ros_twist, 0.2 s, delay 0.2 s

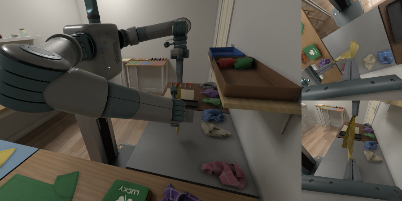R 538 -189 981, -1 79 -62, 100 1 0, 2. L 522 -13 1102, 5 -19 -98, 30 94 -17, 1. Camera 591 -768 1377, -27 85 -46, 96 28 -5

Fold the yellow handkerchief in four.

right_twist: {linear: {x: 0.010, y: -0.052, z: 0.048}, angular: {x: -0.59, y: -0.03, z: -0.02}}
right_gripper: {position: 0.001}
left_twist: {linear: {x: 0.023, y: -0.014, z: -0.048}, angular: {x: -0.10, y: -0.08, z: -0.37}}
left_gripper: {position: 0.000}
